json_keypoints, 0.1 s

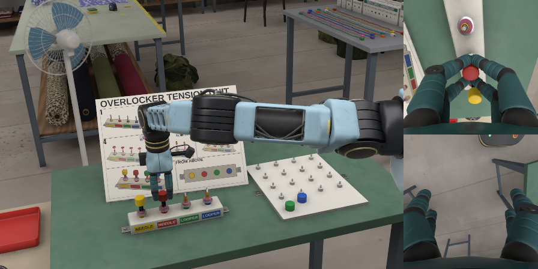R 361 -307 279, 0 0 -100, 0 100 0, 112, tips 19 -66 131, 19 66 131, -19 66 131, -19 -66 131. L 296 660 90, 0 0 -100, -99 -15 0, 0, tips 19 7 131, 19 -6 131, -19 -7 131, -19 6 131. Base. Camera -801 492 770, 90 5 -42, 3 -100 -5
{"right": {"points": [360.8, -306.7, 399.2, 360.5, -372.5, 279.2, 360.6, -240.8, 279.2], "thumb": [18.6, -65.9, 131.2], "index": [18.6, 65.7, 131.2], "middle": [-18.6, 65.7, 131.2], "ring": [-18.6, -65.7, 131.2]}, "left": {"points": [296.3, 659.8, 209.6, 286.4, 658.3, 89.6, 306.2, 661.3, 89.6], "thumb": [18.9, 6.7, 131.0], "index": [18.6, -5.6, 131.3], "middle": [-18.6, -6.7, 131.0], "ring": [-18.6, 6.0, 131.0]}, "base": [0.0, 0.0, 0.000]}

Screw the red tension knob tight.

{"right": {"points": [360.8, -307.0, 399.2, 360.6, -372.7, 279.1, 360.7, -241.0, 279.3]}, "left": {"points": [296.3, 659.2, 209.6, 286.8, 662.6, 89.6, 305.5, 655.5, 89.6], "thumb": [18.9, 2.3, 129.2], "index": [18.6, 0.4, 128.8], "middle": [-18.6, -1.3, 129.3], "ring": [-18.6, 0.7, 128.7]}, "base": [-0.1, 0.0, 0.000]}
